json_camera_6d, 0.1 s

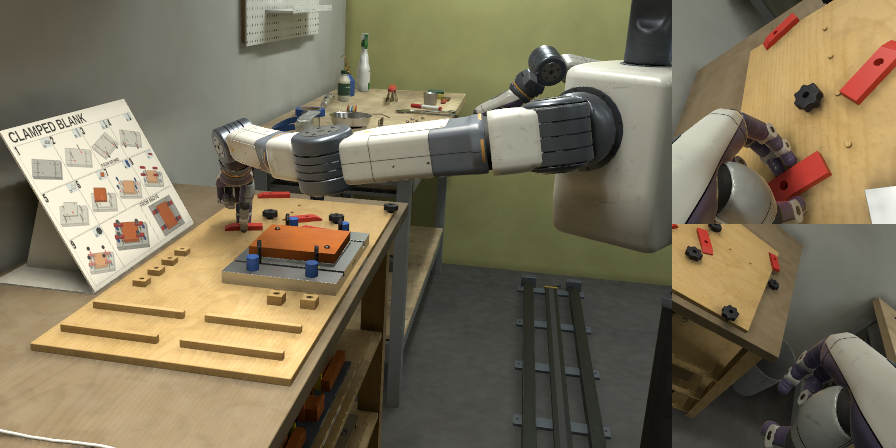R 341 -172 1767, -8 95 29, -93 -17 33, 17, tips 15 25 124, 15 69 125, 6 43 74, -10 41 66, -22 39 59. L -192 -4 1624, -3 95 30, 13 30 -94, 28, tips 15 -26 125, 24 -69 125, 6 -68 125, -10 -40 66, -21 -39 59. Base. Camera 494, 3 -96 -29
{"right": {"position": [0.341, -0.172, 1.767], "rotation": [-0.364, 0.247, -0.898, -0.928, -0.174, 0.328], "gripper": 0.017, "thumb": [0.015, 0.025, 0.124], "index": [0.015, 0.069, 0.125], "middle": [0.006, 0.043, 0.074], "ring": [-0.010, 0.041, 0.066], "little": [-0.022, 0.039, 0.059]}, "left": {"position": [-0.192, -0.004, 1.624], "rotation": [0.992, -0.015, 0.129, 0.127, 0.304, -0.944], "gripper": 0.028, "thumb": [0.015, -0.026, 0.125], "index": [0.024, -0.069, 0.125], "middle": [0.006, -0.068, 0.125], "ring": [-0.010, -0.040, 0.066], "little": [-0.021, -0.039, 0.059]}, "base": [0.000, 0.000, 0.000]}

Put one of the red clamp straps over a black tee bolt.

{"right": {"position": [0.340, -0.172, 1.767], "rotation": [-0.364, 0.247, -0.898, -0.929, -0.173, 0.328], "gripper": 0.017, "thumb": [0.015, 0.025, 0.124], "index": [0.015, 0.068, 0.125], "middle": [0.006, 0.044, 0.074], "ring": [-0.010, 0.041, 0.065], "little": [-0.021, 0.039, 0.058]}, "left": {"position": [-0.192, -0.002, 1.626], "rotation": [0.992, -0.014, 0.128, 0.126, 0.305, -0.944], "gripper": 0.009, "thumb": [0.015, -0.030, 0.125], "index": [0.024, -0.064, 0.125], "middle": [0.006, -0.063, 0.125], "ring": [-0.010, -0.040, 0.066], "little": [-0.021, -0.039, 0.060]}, "base": [0.000, 0.000, 0.000]}
